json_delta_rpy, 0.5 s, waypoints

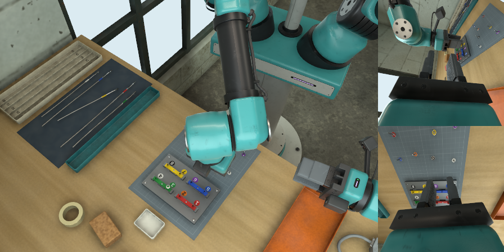R 662 20 945, -24 -1 -97, 3 100 -2, 26. L 636 206 1038, 4 -100 -1, -20 0 -98, 30. Camera 1000 149 1630, -49 -27 -83, -49 87 0

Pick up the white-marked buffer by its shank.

{"right": {"position": {"x": -38.3, "y": 33.8, "z": -26.6}, "rotation": {"roll": 1.4, "pitch": 14.9, "yaw": 2.3}}, "left": {"position": {"x": 0.0, "y": 0.1, "z": 0.0}}}
